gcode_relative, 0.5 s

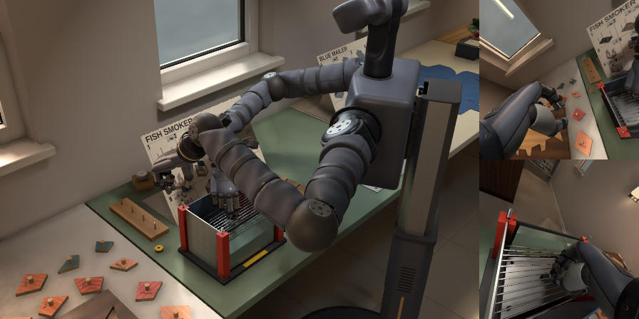R 387 175 126, -4 7 -100, -53 85 8, 6, tips 15 35 125, 24 59 126, 6 54 125, -10 43 56, -22 42 51. L 441 380 331, -1 0 -100, -99 17 1, 22, tips 15 -28 124, 24 -66 125, 7 -66 125, -10 -40 66, -22 -39 60. Base. Camera -74 1307 1062, 30 -79 -53, -94 -35 -1

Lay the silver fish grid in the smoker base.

T1 G91 G1 X0.0 Y0.0 Z0.0 A0.0 B0.0 C0.0 S16.3
T1 M100 (thumb) -3.0 -18.1 4.2
T1 M100 (index) 1.6 19.3 5.2
T1 M100 (middle) -0.1 7.0 0.5
